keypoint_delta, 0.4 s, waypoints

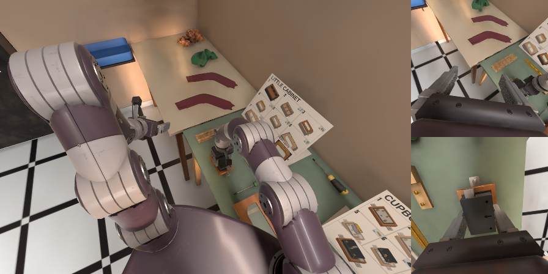R 86 818 449, 5 100 -2, -91 4 -42, 60. L -200 550 473, 17 66 73, 96 5 -27, 94. Base. Camera 861, 0 81 59, 100 0 0

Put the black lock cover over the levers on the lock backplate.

R505502499487501496505499505 L500500500500500500500500500 B500500500
